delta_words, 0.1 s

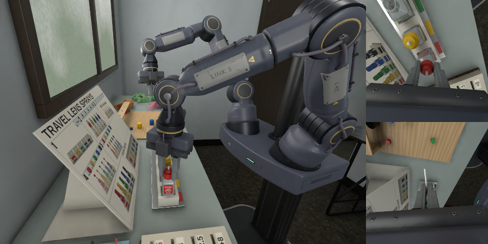R -124 218 805, 12 95 -30, 92 0 39, 2. L -21 314 410, 0 100 0, 93 0 -38, 26. Base. Camera 410, 2 37 93, 100 -6 0

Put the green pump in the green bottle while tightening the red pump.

R right 0 tipaway 0 close 2 L right 1 down 2 cw 30 close 10 B500500500
